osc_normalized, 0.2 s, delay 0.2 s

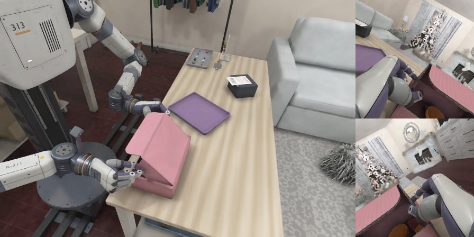R 562 -115 110, 66 70 -27, 75 -61 24, 0, tips 16 36 124, 16 57 125, 7 44 64, -10 43 57, -22 41 52. L 527 91 108, 82 -49 -28, -55 -80 -22, 15, tips 16 -27 124, 15 -68 125, 7 -45 71, -10 -41 63, -22 -39 57. Base. Camera 786 -385 638, -29 68 -68, 90 44 6

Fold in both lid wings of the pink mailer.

[0.000, 0.000, 0.000, 0.000, 0.000, 0.000, 1.00, 0.000, 0.000, 0.000, 0.000, 0.000, 0.000, 0.000, 0.000, 0.000, 0.000, 0.000, 0.000, 0.000, 0.000, 0.000, -0.130, 0.065, 0.092, 0.176, 0.001, -0.052, 0.56, 0.003, 0.029, 0.000, 0.000, -0.029, 0.004, -0.006, 0.000, 0.006, 0.000, 0.000, 0.000, 0.000, 0.000, 0.000, 0.000, 0.000, 0.000]
